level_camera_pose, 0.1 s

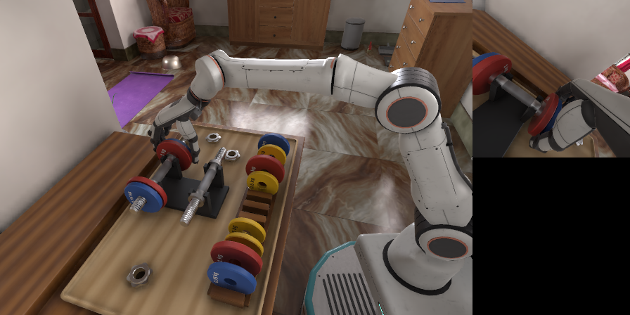R -197 521 646, 0 100 -1, -97 0 26, 100, tips 36 11 179, 31 128 179, 6 138 178, -18 139 173, -40 139 150. Base. Camera 596, -3 65 76, 100 4 0
R451630411500600499403500526100t500500500i500500500m500500500r500500500l500500500 B500500500

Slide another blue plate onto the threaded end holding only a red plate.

R451630411500600499403500526113t498490499i500505500l501500500
